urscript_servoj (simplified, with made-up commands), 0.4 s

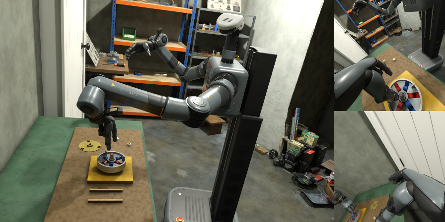R joints 27 54 4 114 -89 63 -119, 509 -103 351, -3 92 -38, 100 1 -5, 96, tips 17 -13 122, 29 106 123, 6 107 125, -18 107 121. L joints 44 75 -27 68 113 -108 -76, 510 474 126, -20 5 -98, -5 100 6, 32, tips 17 -14 125, 27 -82 127, 6 -44 75, -13 -40 67. Torso joints 574. Camera 322 1357 648, -1 -92 -38, -99 -5 13
right: servoj([0.4686, 0.9368, 0.0703, 1.9883, -1.5545, 1.1021, -2.0778])
right: rq_move(0)
right: set_thumb([0.017, -0.013, 0.122])
right: set_index([0.029, 0.106, 0.123])
right: set_middle([0.006, 0.107, 0.125])
right: set_ring([-0.018, 0.107, 0.121])
left: servoj([0.7722, 1.3029, -0.4759, 1.1838, 1.9763, -1.8798, -1.3298])
left: rq_move(171)
left: set_thumb([0.017, -0.014, 0.125])
left: set_index([0.027, -0.082, 0.127])
left: set_middle([0.006, -0.044, 0.075])
left: set_ring([-0.013, -0.040, 0.067])
set_torso([0.574])

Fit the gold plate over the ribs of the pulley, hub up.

left: rq_move(68)
left: set_thumb([0.017, 0.013, 0.122])
left: set_index([0.029, -0.106, 0.123])
left: set_middle([0.006, -0.044, 0.074])
left: set_ring([-0.013, -0.040, 0.066])
